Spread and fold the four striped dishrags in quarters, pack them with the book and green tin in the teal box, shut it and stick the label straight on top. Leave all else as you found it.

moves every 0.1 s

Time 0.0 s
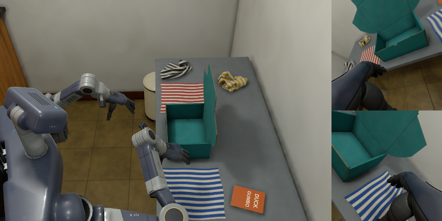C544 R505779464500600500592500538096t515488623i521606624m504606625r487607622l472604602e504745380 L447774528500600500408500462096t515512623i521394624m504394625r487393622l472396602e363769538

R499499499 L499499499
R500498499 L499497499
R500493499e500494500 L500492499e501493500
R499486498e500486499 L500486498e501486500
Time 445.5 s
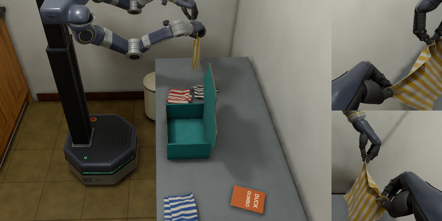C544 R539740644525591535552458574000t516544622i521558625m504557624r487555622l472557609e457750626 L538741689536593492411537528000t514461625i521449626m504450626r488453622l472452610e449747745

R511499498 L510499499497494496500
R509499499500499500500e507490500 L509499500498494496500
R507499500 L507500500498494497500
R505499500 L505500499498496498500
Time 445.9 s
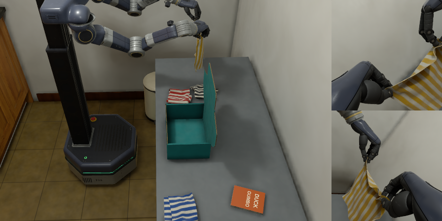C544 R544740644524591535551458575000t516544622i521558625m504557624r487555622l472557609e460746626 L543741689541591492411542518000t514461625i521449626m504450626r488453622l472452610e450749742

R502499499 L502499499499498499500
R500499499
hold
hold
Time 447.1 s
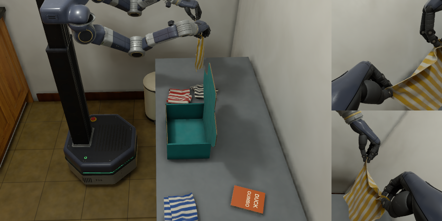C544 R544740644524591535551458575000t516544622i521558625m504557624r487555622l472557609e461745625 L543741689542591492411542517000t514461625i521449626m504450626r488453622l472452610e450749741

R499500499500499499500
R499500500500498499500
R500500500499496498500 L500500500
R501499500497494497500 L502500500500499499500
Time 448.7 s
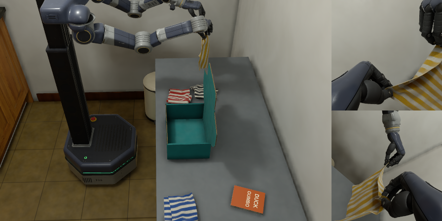C544 R551742645533591526497474596000t516544622i521558624m504557624r487555622l472557609e470733616 L549743691546589494412546511000t514461625i521449626m504450626r488453622l472452610e450750739

R502500501496492495500 L502500500500499499500
R501500500497494497500 L501500500
R500499499498496498500
R499499499499498498500 L500499500
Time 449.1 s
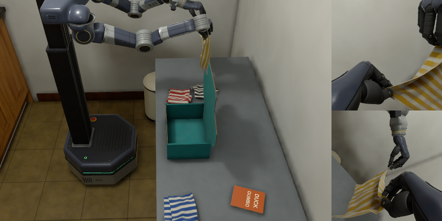C544 R552742645535590525487478597000t516544622i521558624m504557624r487555622l472557609e472730615 L550743691546588495412547511000t514461625i521449626m504450626r488453622l472452610e450750739

R499499500499499499500
hold
hold
hold
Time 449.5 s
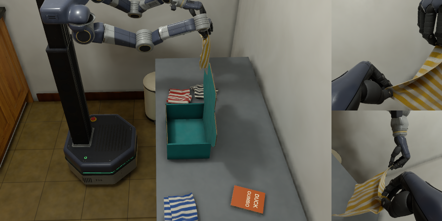C544 R552742646535591524487479597000t516544622i521558624m504557624r487555622l472557609e472730615 L551743691546588494412547511000t514461625i521449626m504450626r488453622l472452610e450750739

R498499499
hold
hold
hold
hold
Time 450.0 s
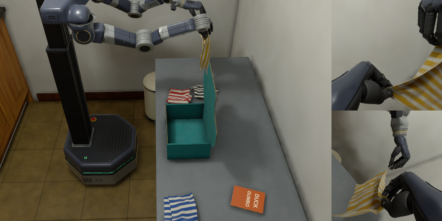C544 R552742646535591524487479597000t516544622i521558624m504557624r487555622l472557609e472730615 L551743691546588495412547511000t514461625i521449626m504450626r488453622l472452610e450750739

hold
hold
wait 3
Le500503495
Le500509487
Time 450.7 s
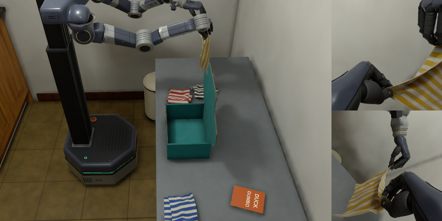C544 R552742646535591524487479597000t516544622i521558624m504557624r487555622l472557609e472730615 L551743691547588494412547511000t514461625i521449626m504450626r488453622l472452610e450751738

Le500513482
Le500513481
Le500511481
R498501499 L498501499500499499500
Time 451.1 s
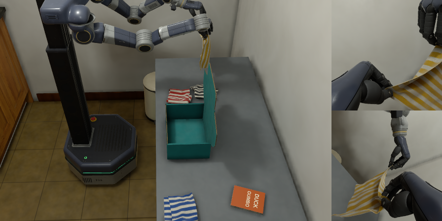C544 R552742646535591524487479597000t516544622i521558624m504557624r487555622l472557609e472730615 L551743691546588494412547511000t514461625i521449626m504450626r488453622l472452610e450756730

R498503500 L498503499
R498505500 L499504500500499499500
R499507500 L499505500500499499500
R498509500 L498508499500498499500
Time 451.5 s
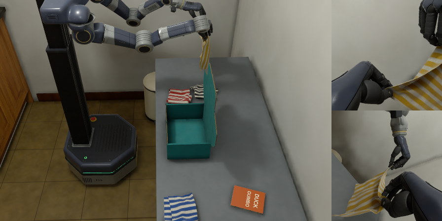C544 R552744646535590524487479597000t516544622i521558624m504557624r487555622l472557609e471731615 L550745691548588495413548509000t514461625i521449626m504450626r488453622l472452610e448759729

R497510499499501500500 L498509499500498498500
R497511499 L497509499
R497512500499500500500 L497511500500499499500
R496514500 L497512499
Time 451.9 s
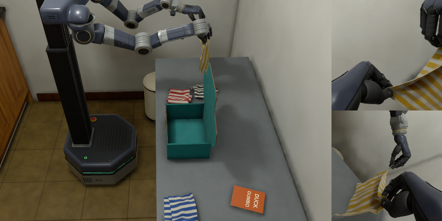C544 R551749646535591523488480597000t516544622i521558624m504557624r487555622l472557609e470734615 L550749691550587496414550507000t514461625i521449626m504450626r488453622l472452610e445762728

R496514500499500500500 L496514499
R493514500499501501500 L493514500
R489515500498501502500 L489514500
R486515500498500502500 L486514499
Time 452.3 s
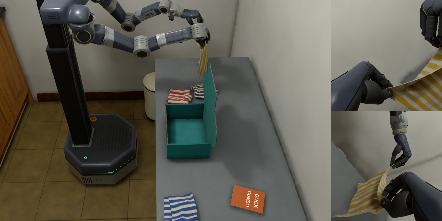C544 R548756646533592521489482598000t516544622i521558624m504557624r487555622l472557609e467740616 L547756691550587496414550507000t514461625i521449626m504450626r488453622l472452610e440766726

R485514500499500502500 L484514499
R484514500499500503500 L484514499
R483514500498500503500 L484514499
R484514499498500503500 L484514499
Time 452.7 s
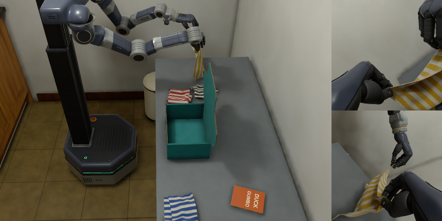C544 R542763646530594519489484598000t516544622i521558624m504557624r487555622l472557609e463746617 L541763691550587496414550507000t514461625i521449626m504450626r488453622l472452610e431771724

R485514499499500503500 L485514500
R486513500499500502500 L486514499
R486513500498500502500e491509505 L486514499
R486514500498500503500 L485514499
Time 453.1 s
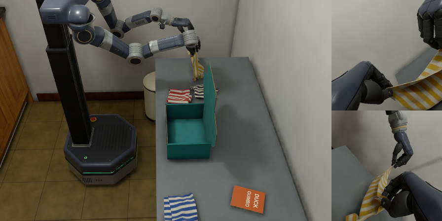C544 R535769646527595516490486598000t516544622i521558624m504557624r487555622l472557609e458752618 L534769691550587496414550507000t514461625i521449626m504450626r488453622l472452610e423776721

R485514500499501503500 L485514499
R485514499499501502500 L485513499
R485514499498501502500 L485513499
R485513499498501502500 L485513500
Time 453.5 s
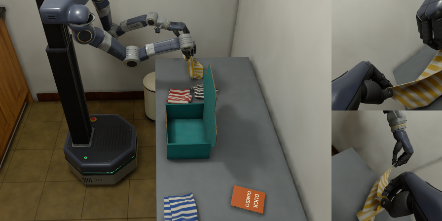C544 R529776646523596514492488599000t516544622i521558624m504557624r487555622l472557609e453757619 L528775691550587496414550507000t514461625i521449626m504450626r488453622l472452610e413779717

R485513500498500502500 L485514500500499500500
R486513500499500502500 L485514499
R486513500499501503500 L485513499
R485513499499501503500 L485513499
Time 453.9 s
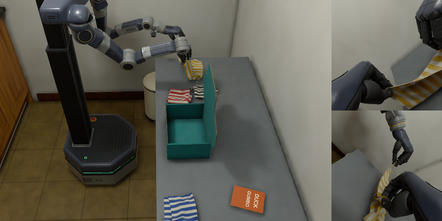C544 R523782646520597512493490599000t516544622i521558624m504557624r487555622l472557609e448762619 L522782691550587496414550506000t514461625i521449626m504450626r488453622l472452610e403781711

R485513499499501502500 L485513499
R485513500499501502500 L484513499
R485513500498501503500 L484513500
R484513500499500503500 L485513500
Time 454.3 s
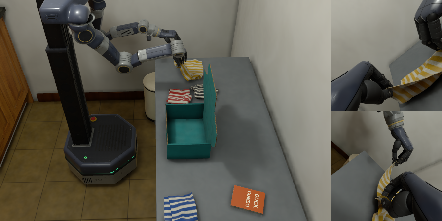C544 R516788645516598509495491600000t516544622i521558624m504557624r487555622l472557609e443766619 L515788691550587496414550506000t514461625i521449626m504450626r488453622l472452610e393781703

R484512500499500503500 L485513499
R485512499499501503500 L484513499
R485512499499501502500 L484512500
R484512500499501502500 L484512500
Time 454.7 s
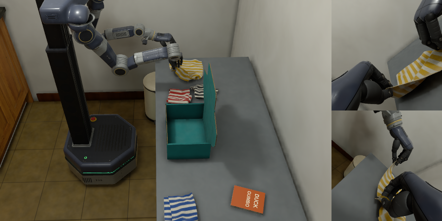C544 R510794645512599508496493600000t516544622i521558624m504557624r487555622l472557609e437770618 L509794690550587497414550506000t514461625i521449626m504450626r488453622l472452610e385779696

R484512500499501503500 L484512499
R484513500499501503500 L484512499
R485512500500501503500 L484512499
R485511500500501503500 L484512500
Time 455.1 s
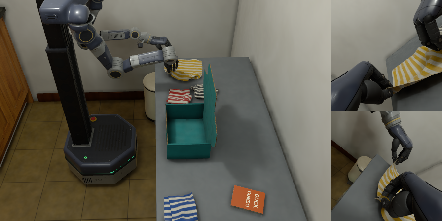C544 R503800645508599507498494600000t516544622i521558624m504557624r487555622l472557609e431773616 L502799690550587496414550506000t514461625i521449626m504450626r488453622l472452610e377776691

R485511500499501503500 L485511500
R487510500499501503500 L486509500
R488508500499501502500 L488508500
R489507500499501502500 L489507499
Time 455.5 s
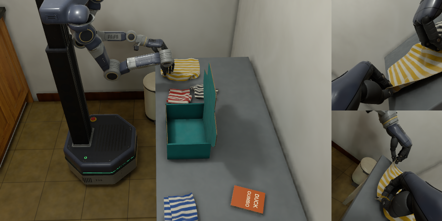C544 R497804645504600505500495600000t516544622i521558624m504557624r487555622l472557609e426775615 L496804690550587496414550506000t514461625i521449626m504450626r488453622l472452610e371773691

R490506500499500502500 L490506499
R492506500499500502500 L491505500
R493505500 L493504501
R494503500500501501500 L494504500
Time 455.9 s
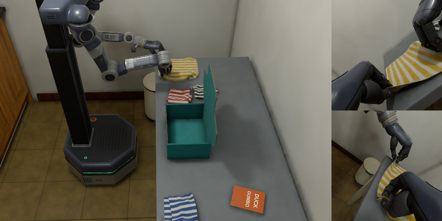C544 R493807646501600504501496600000t516544622i521558624m504557624r487555622l472557609e424776614 L492806690550587496414550506000t514461625i521449626m504450626r488453622l472452610e367772691

R495502500 L495503500
R496502500500500501500 L496501500
hold
hold
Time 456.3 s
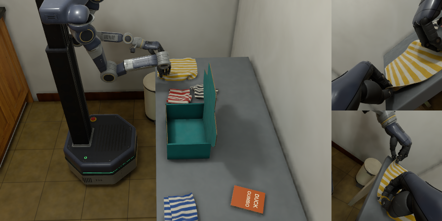C544 R492808646500600504502496600000t516544622i521558624m504557624r487555622l472557609e423777614 L491807690550587496414550506000t514461625i521449626m504450626r488453622l472452610e366771692

hold
hold
hold
R500499500 L500499499
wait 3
R499501500
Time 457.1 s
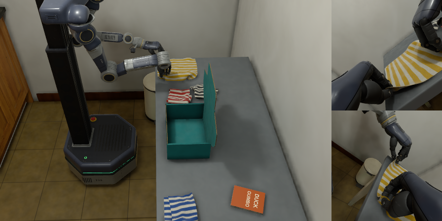C544 R492808646500600504501496600000t516544622i521558624m504557624r487555622l472557609e423777614 L491807690550587496414550506000t514461625i521449626m504450626r488453622l472452610e366771691

R499502500 L499499501
R499503500 L498499501
R499503500 L498498500
hold
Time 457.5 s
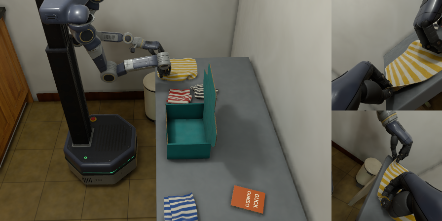C544 R492809646500600504501496600000t516544622i521558624m504557624r487555622l472557609e423777614 L491807690550587496414550506000t514461625i521449626m504450626r488453622l472452610e366771691

R499500500i500495499 L498499500
Rm500499500 L498499500t502487495i500507497m500502498r500498500l500497500
R499500499t500504499 Lt502496498i500499499m500497499r500493500l500494500
Ri500496499 L499499500t501502499i500494500m500493499r500492500l500492500
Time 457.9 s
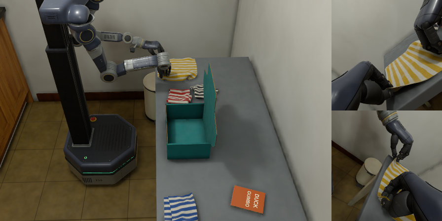C544 R492810646500600504501496600000t516544622i521558625m504557624r487555622l472557609e422777613 L491807690550587496414550506000t514462625i521450625m504449625r488451622l472449610e366771691

Rt500502499i500497499l500499500 Lt501502499i500489501m500493500r500492500l500491500
Rt500501500r500499500 Li500489500l500495500
Rt500499501i500498500m500500501 Li500497499l500497500
Rt500498501i500499500m500501501 Li500502499
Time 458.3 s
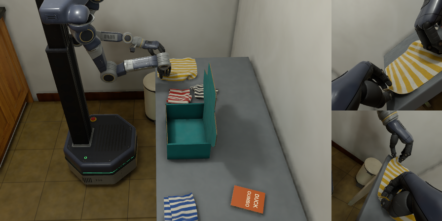C544 R492810645500600504501496600000t516543623i521558625m504557624r487554622l472556609e422777613 L491807690550587496414550506008t515464624i521439626m504442625r488443622l472441610e366771691

Rt500498501 Lt500502500i500501500m500498500r500497500l500497500
Rt500497501i500501500m500502500r500502500l500502500 L498499500
R499499499t500493501i500503500m500503500r500506500l500505500 Lt500504500i500497500m500496500r500495500l500496500
R499500498t500488501i500508500m500507500r500511500l500509500 L498499500i500497500r500497500
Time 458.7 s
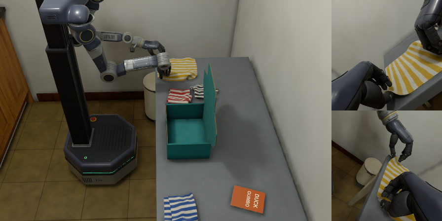C544 R492810645500600504501496600005t515539624i521558625m504559625r487556622l472558609e422777613 L490806690550587496414550506011t515466624i521440626m504440625r488439622l472438610e365771691

R500500497t500493501i500504501m500503501r500506500l500506500 L498499500t500504500i500497500m500497500r500497500l500497500
R500500496t499488500i500508500m500508500r500510500l500509500 Lt500504500i500497500m500497500r500497500l500497500
R499500496t499492500i500503500m500503500r500504500l500505500 L498499500t500504500i500496500m500496500r500496500l500496500
R499500496t500485500i500508500m500508500r500509500l501510500 Lt500504500i500496500m500496500r500496500l500496500
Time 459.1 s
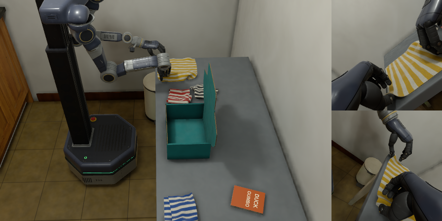C544 R492810644500600504501496600024t515528624i521566625m504567625r487567622l472568609e423777613 L490806691550587496414550506020t515471624i521436625m504436625r488435622l472433610e365771691

R499500496t500491500i500503500m500503500r500503500l501504500 Li500496500m500496500r500497500l500496500
R499500496t500486500i500508500m500508500r500508500l500508500 L498499500t500503500i500497500m500497500r500497500l500496500
R499500496t500489500l500505500 Lm500498500
Rt500491500
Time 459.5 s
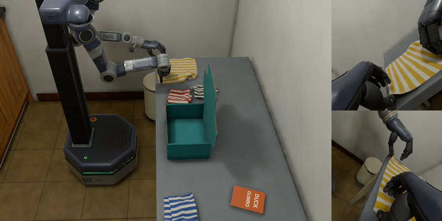C544 R492809642500600504501496600045t515514624i521574625m504574625r487575622l472577609e422777613 L490806691550587496414550506028t514474624i521432626m504432625r488431622l472429610e365770691

Li500499500
Rt500499500
Rt501501500
Rt501502500
Rt501503501 L499499499t501501500m500499500r500499500
R500497500500501500500t501504501 L496498500
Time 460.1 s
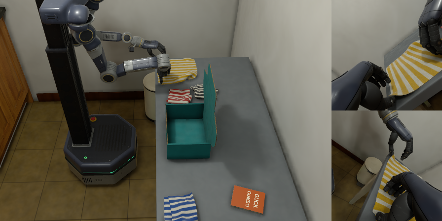C544 R492809642500600504501496600049t515512624i521576625m504576625r487576622l473578609e423777613 L490806690550587496414550506029t515475624i521431626m504431625r488431622l472428610e365770691

R500494500500502500500t500505501e499500504 L493497500t500502500i500499500m500498500r500498500l501499500
R499489500500503499500t500504500e499500504 L490496500500501500500m500499500
R499486500500505499500 L488495500500501501500t500503500i500497500m500498500r500498500l500497500
R499485500500506500500 L486494500t500502500
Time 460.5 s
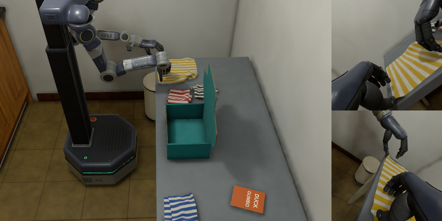C544 R493805642501600503507497600044t515517625i521576625m504576625r487576622l473578609e422777614 L486804691549587496413549507033t515477624i521430626m504429625r487429622l473427610e361768692

R500485500500508500500 L488493500500500502500t500502500i500498500m500498500r500498500
R500488499500510500500 L493492500500501503500
R500493499500511500500t500501500i500499500r500499500 L497492500500501504500i500499500m500499500l500499500
R500495500500513500500 L500491500500501504500
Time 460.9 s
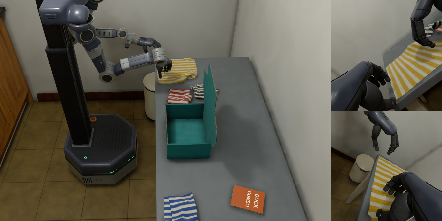C544 R493800642501600503521497598043t515518625i521576625m504576625r487576622l473578609e420777614 L482801691545589496411545508037t515479624i521428626m504427625r487427622l472425610e359767690

R500495500500515500500 L502490499500501505500t500501500m500499500e510504490
R500496499500515500500 L503490499501501506500e514505490
R500497498500516500500t499501500 L503490499501501506500i500499500r500499500l500499500e515507495
R500497499500517499500m500499500 L504492498500502506500e516509500
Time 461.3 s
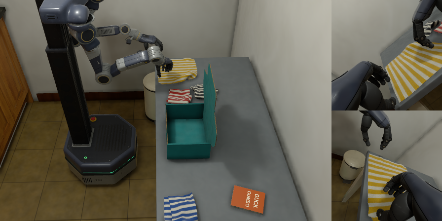C544 R493799642501600503543497590042t515518625i521575625m504576625r487576622l473578609e415779612 L483797690537593496408538510038t515479624i521427626m504426625r487426622l472424610e364769686

R500497500500516499500 L504493499500501506500t500501500
R500498499500516500500 L504494499501501506500
R500499499500517500500l500499500 L504495499501501506500
R500499499500516500500 L504497499501500506500
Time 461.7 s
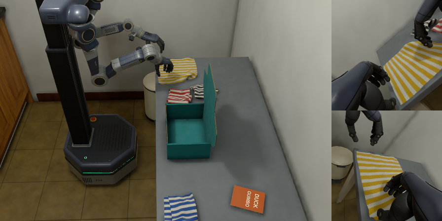C544 R494798641502600502565497576041t515519625i521575625m504575625r487576622l473578609e409780609 L485795690528596496405528512039t514480624i521426626m504426625r487426622l472424610e372773688

R500500499500515500500 L504499499501500506500
R500501499500515500500 L505501499500500506500
R500501499500516500500 L505501499500500505500
R500501499500516499500 L505502499500500505500
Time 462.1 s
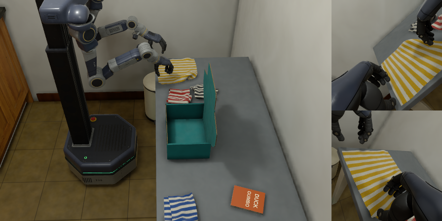C544 R494798641503600502581497558041t515519625i521575625m504575625r487576622l473577609e405780606 L487795689520598497403520512039t514480624i521426626m504426625r487426622l472424610e380777693

R499502499500515499500r500499500 L506504499501500505500
R500503499500515500500 L507505498501500505500
R500503499500515500500 L507506498500500505500
R500503499500515500500 L507506499500500505500
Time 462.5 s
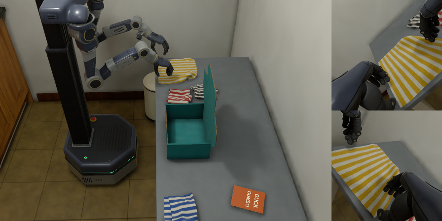C544 R495800640504600501593496537041t515519625i521575625m504575625r487575622l473577609e403781604 L490798689512599498401512512039t514480624i521426626m504426625r487426622l472424610e387779699

R499503499500513500500 L506506499501500505500
R499504499500511500500 L505506499501500504500
R500503499500509500500 L504505499500500503500
R500502499500507500500 L503504499
